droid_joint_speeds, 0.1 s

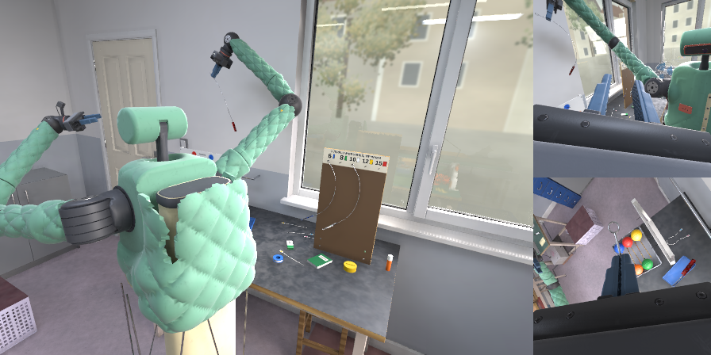R joints 21 126 16 85 136 -94 -155, 495 -618 914, 50 20 -84, -17 -93 -32, 1. L joints 76 24 -48 94 -10 75 -74, 648 -32 690, -75 -63 20, -66 68 -32, 30. Torso joints 712. Base. Camera -795 508 856, 59 -75 -30, -78 -62 4

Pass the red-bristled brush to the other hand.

[-0.03, -0.26, 0.46, 0.46, -0.08, 0.24, 0.15, 1.00, 0.00, -0.20, -0.10, 0.14, 0.23, -0.56, 0.35, 0.72, 0.001, 0.000, 0.000, 0.00]
